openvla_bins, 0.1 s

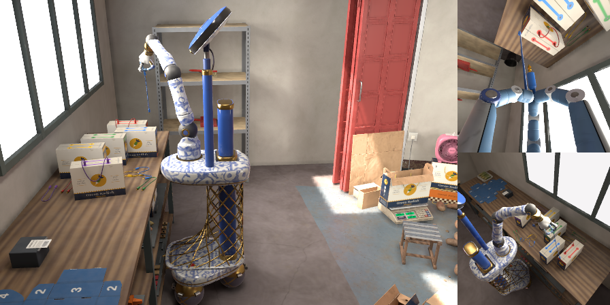R -562 -539 2685, -37 59 72, -93 -19 -32, 1, tips 0 -9 133, 7 5 134, -7 4 134. Base. Camera 1039, -1 -93 -36

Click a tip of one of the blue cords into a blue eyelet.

128 128 128 128 128 128 0 128 128 128 128 128 128 128 128 128 129 142 128
